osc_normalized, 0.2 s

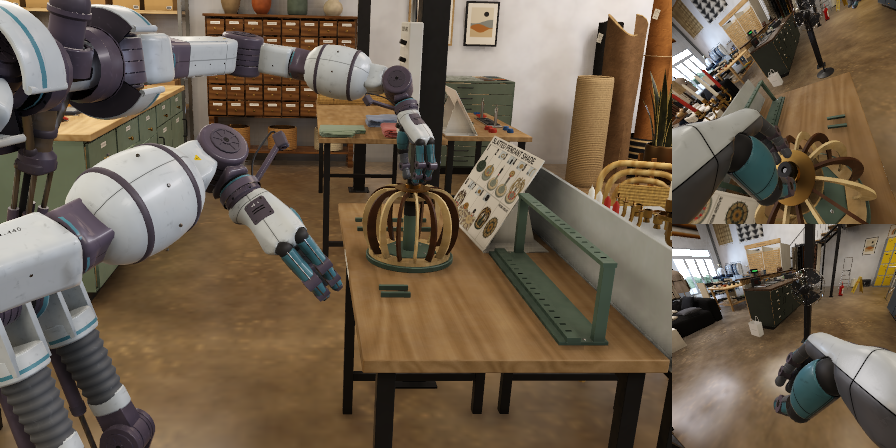R 607 -225 1063, 53 26 -81, 44 -90 0, 15, tips 21 40 154, 33 75 155, 9 75 155. L 650 599 1053, -2 1 -100, -71 70 2, 32, tips 22 -32 153, 34 -84 155, 9 -84 154. Base. Camera 827 -1150 1437, -20 94 -29, 98 22 2

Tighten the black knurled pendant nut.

[0.000, 0.000, 0.000, 0.000, 0.000, 0.000, 0.76, 0.000, 0.000, 0.000, 0.000, 0.000, 0.000, 0.000, 0.000, 0.000, -0.006, -0.001, 0.000, 0.001, 0.007, 0.400, 0.47, 0.000, 0.000, 0.000, 0.000, 0.000, 0.000, 0.000, 0.000, 0.000, 0.000, 0.000, 0.000]
